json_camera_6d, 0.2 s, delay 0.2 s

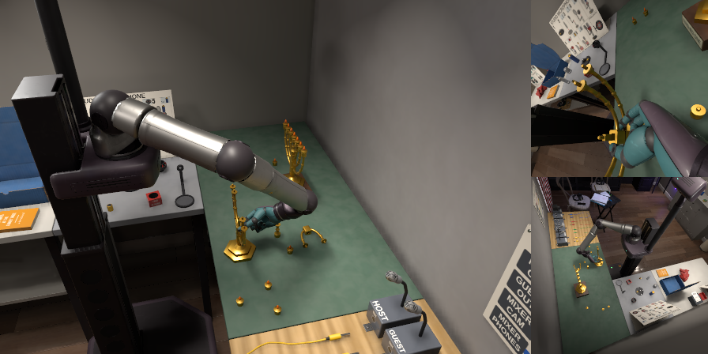R -82 163 1348, -84 52 -13, -20 -7 98, 12, tips 14 27 124, 15 65 125, 7 45 63, -10 42 56, -22 42 51. Base. Camera 1024, 0 -82 -58
{"arm": {"position": [-0.082, 0.163, 1.348], "rotation": [-0.502, -0.850, -0.161, -0.197, -0.069, 0.978], "gripper": 0.012, "thumb": [0.014, 0.027, 0.124], "index": [0.015, 0.065, 0.125], "middle": [0.007, 0.045, 0.063], "ring": [-0.010, 0.042, 0.056], "little": [-0.022, 0.042, 0.051]}, "base": [0.000, 0.000, 0.000]}

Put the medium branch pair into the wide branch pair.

{"arm": {"position": [-0.082, 0.167, 1.351], "rotation": [-0.504, -0.849, -0.161, -0.196, -0.069, 0.978], "gripper": 0.000, "thumb": [0.014, 0.027, 0.124], "index": [0.015, 0.065, 0.125], "middle": [0.007, 0.045, 0.062], "ring": [-0.011, 0.042, 0.057], "little": [-0.022, 0.042, 0.051]}, "base": [0.000, 0.000, 0.000]}
